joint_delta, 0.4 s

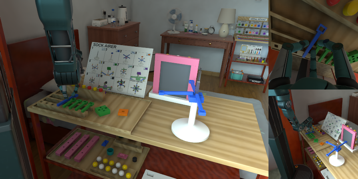R joints -73 14 82 32 -70 124, 152 426 842, 2 2 -100, 57 -82 -1, 30, tips 0 -24 152, 21 12 152, -20 12 152. Torso joints 771. Base. Camera 0 -605 1340, 43 80 -42, 89 -46 3

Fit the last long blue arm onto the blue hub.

R498501500488512497501t500500500i500500500m500500500 B500500500
